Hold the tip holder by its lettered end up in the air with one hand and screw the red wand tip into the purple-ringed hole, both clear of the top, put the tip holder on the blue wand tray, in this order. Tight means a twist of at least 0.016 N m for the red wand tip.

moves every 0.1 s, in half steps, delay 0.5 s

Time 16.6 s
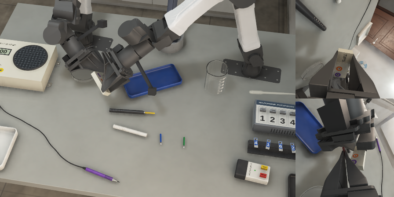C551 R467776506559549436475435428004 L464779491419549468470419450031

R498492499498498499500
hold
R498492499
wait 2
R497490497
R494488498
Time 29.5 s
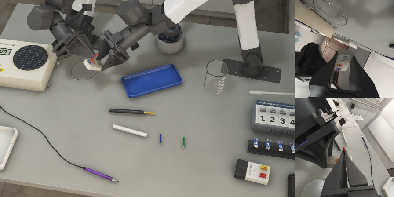C551 R458765511556538426461434436004 L457777517417540460554534423031

R506498496526498526500 L494474441407580474500
R504496495525496523500 L485464448406580472500
R504494495522492520500 L475456455406582472500
R503498497522488516500 L467454465407582472500
R502500501519482512500 L464456477409580473500
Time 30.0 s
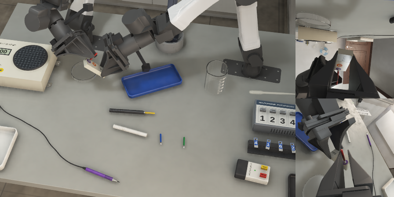C551 R458764510555551434469439427015 L460777508410537479517485403031

R501502503518482510500 L465460490417572474500
R501500503514484508500 L468466500430560480500
L478478500457536489500
R502500505506494502500
L492494503
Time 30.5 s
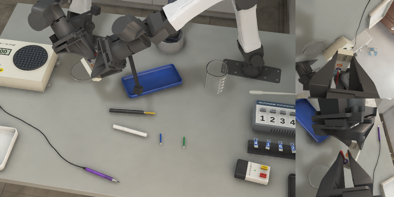C551 R459764509548571449482451415015 L455768496416554504450426455031

hold
R498500499499498502492
R496508498499500502500
R496514500
R496516500502500501497
